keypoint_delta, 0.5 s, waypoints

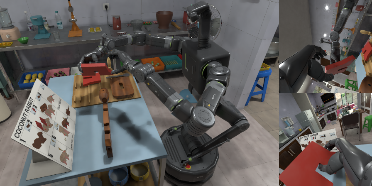R -288 492 904, 7 50 -86, -98 -11 -14, 51, tips 14 14 124, 23 80 125, 5 79 125, -10 43 56, -22 42 51. L -141 440 863, -83 46 31, 5 62 -78, 68, tips 15 -6 125, 21 -88 125, 4 -89 125, -13 -89 121, -28 -90 109. Base. Camera 772, -1 59 81, 100 1 0

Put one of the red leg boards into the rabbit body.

R500500500485498498514502503t504537489i498480496m500480494r500500500l500500500 L453532521491481513498499489t500493500i500509500m500509500r500509500l500504500 B500500500
